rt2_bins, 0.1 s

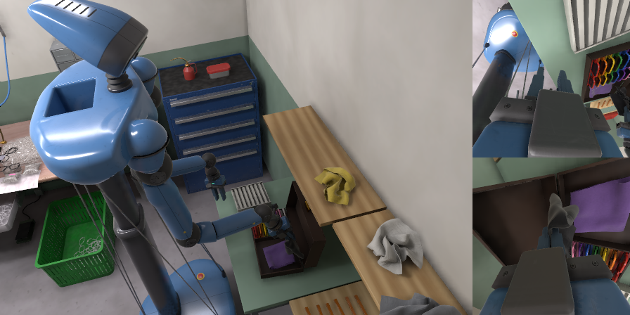R 544 -172 144, 52 -7 -85, -84 10 -53, 7. L 293 186 118, 9 -25 -96, 84 -49 21, 30. Base. Camera 201 -1064 1463, 12 75 -66, 97 -24 -9

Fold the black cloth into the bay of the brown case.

0 130 128 128 128 125 128 241 128 128 128 128 128 128 175 128 128 128
